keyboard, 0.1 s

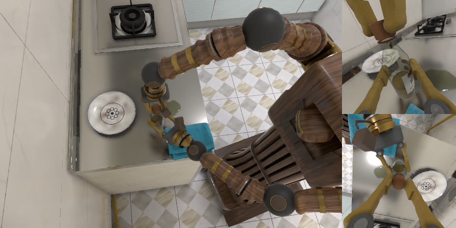R -31 796 385, 0 100 0, -98 0 -19, 28. L -32 890 386, -70 19 69, 70 0 71, 48. Camera 964, 3 91 41, 100 -3 0

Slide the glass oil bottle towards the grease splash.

R> x28 L> d1 z40
